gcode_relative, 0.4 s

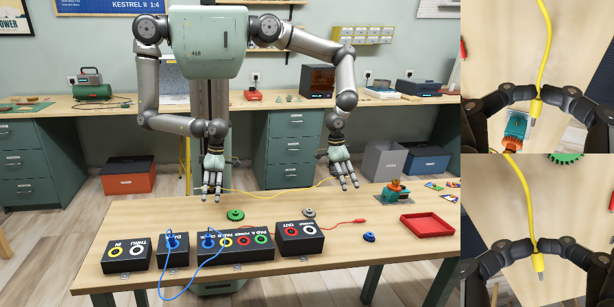R 418 -22 85, 15 -14 -98, 99 -7 16, 2, tips 0 -13 129, 23 86 141, 0 7 130, -23 91 138. L 412 484 93, 15 13 -98, -99 -5 -16, 2, tips 0 12 129, 23 -86 141, 0 -7 130, -23 -92 138. Base. Camera 1262 -48 631, -90 11 -43, 12 99 0

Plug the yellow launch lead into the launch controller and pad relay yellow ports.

T1 G91 G1 X17.6 Y-14.3 Z62.1 A9.0 B-10.5 C-9.5 S0.0
T1 M100 (index) 0.0 -1.7 0.9
T1 M100 (ring) 0.0 -7.8 4.8
T2 G91 G1 X23.5 Y-40.5 Z72.8 A-10.6 B-9.6 C6.6 S0.0
T2 M100 (thumb) 0.0 -2.3 -0.6
T2 M100 (index) 0.0 3.5 1.9
T2 M100 (middle) 0.0 4.6 -2.7
T2 M100 (ring) 0.0 4.9 2.5
